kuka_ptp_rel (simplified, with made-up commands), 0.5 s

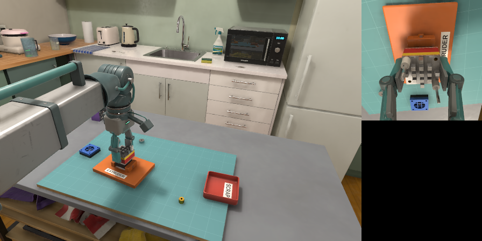R joints -2 92 107 107 0 -92 -80, 723 26 868, 0 0 -100, -99 13 0, 47. Torso joints 585. Camera 258 -292 1271, 85 26 -47, 31 -95 4

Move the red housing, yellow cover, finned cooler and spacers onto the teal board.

PTP_REL {A1 0.00, A2 2.29, A3 0.6, A4 0.7, A5 -0.01, A6 -2.27, A7 0.00}
GRIP(41.0)
